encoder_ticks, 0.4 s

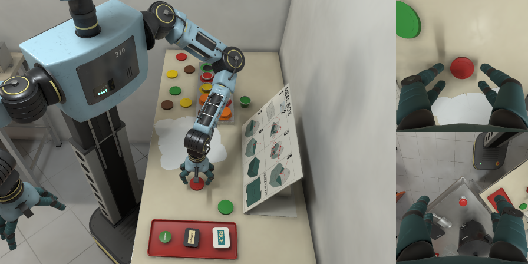R joints 85 114 -72 139 101 -97 -64, 270 -395 372, 0 0 -100, 0 100 0, 112, tips 19 -66 131, 19 66 131, -19 66 131, -19 -66 131. L joints 50 37 -95 104 51 -72 114, 346 108 51, 0 0 -100, -77 -64 0, 64, tips 19 40 131, 19 -40 131, -19 -40 131, -19 40 131. Torso joints 896. Base. Camera 805 -406 1134, -43 48 -76, 75 66 0
3015,3347,1225,3627,3199,943,1316,112,19,-66,131,19,66,131,-19,66,131,-19,-66,131,2619,2469,972,3233,2623,1227,3351,64,19,40,131,19,-40,131,-19,-40,131,-19,40,131,896,0,0,2048

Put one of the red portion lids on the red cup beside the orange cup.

3015,3346,1225,3626,3199,943,1316,112,19,-66,131,19,66,131,-19,66,131,-19,-66,131,2612,2466,970,3223,2615,1238,3349,64,19,41,131,19,-40,131,-19,-41,131,-19,41,131,896,0,0,2048
